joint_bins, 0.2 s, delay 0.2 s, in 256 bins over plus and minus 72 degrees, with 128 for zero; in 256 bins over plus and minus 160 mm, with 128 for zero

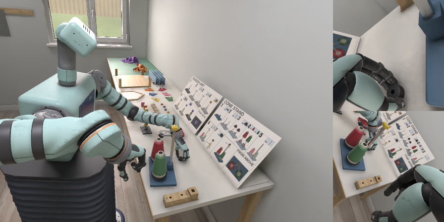R joints 75 131 -58 131 155 -62 -15, 330 -336 312, 0 0 -100, 69 72 0, 18, tips 13 18 104, 13 61 105, 5 37 62. L joints 41 26 -31 93 64 -82 22, 536 80 14, 0 0 -100, -73 69 0, 21, tips 13 -21 105, 20 -55 105, 5 -55 105. Torso joints 236. Base. Camera 377 -724 701, 7 89 -46, 100 -3 8

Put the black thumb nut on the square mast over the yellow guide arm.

128 128 128 128 128 128 128 58 128 128 128 128 128 128 128 128 128 130 129 129 131 132 123 132 14 128 128 128 128 129 127 128 129 127 128 128 128 128
